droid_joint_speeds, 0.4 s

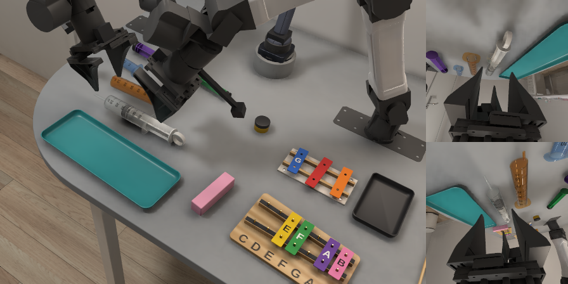R joints 7 6 108 61 61 -73, 355 -217 880, 1 49 -87, -99 13 6, 57. L joints 47 24 88 39 72 -32, 349 -59 880, 9 -55 -83, 99 12 3, 56. Camera 865 327 1486, -60 -33 -73, -55 84 7

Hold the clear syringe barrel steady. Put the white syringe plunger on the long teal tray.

[0.01, -0.01, 0.07, -0.01, -0.09, -0.30, 0.24, 0.09, 0.10, -0.11, -0.06, -0.05, -0.14, 0.25]
